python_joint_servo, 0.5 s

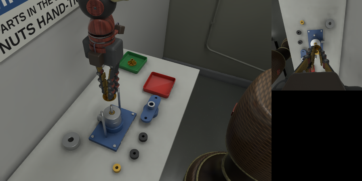R joints -35 20 26 78 0 55 -65, 552 374 198, 1 1 -100, 98 18 1, 15. Torso joints 261. Camera 229 692 670, 39 -56 -73, -82 -57 0
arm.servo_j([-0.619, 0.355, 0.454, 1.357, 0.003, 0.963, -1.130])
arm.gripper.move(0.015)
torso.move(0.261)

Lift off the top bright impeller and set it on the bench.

arm.servo_j([-0.458, 0.484, 0.402, 1.216, 0.005, 1.031, -1.292])
arm.gripper.move(0.011)
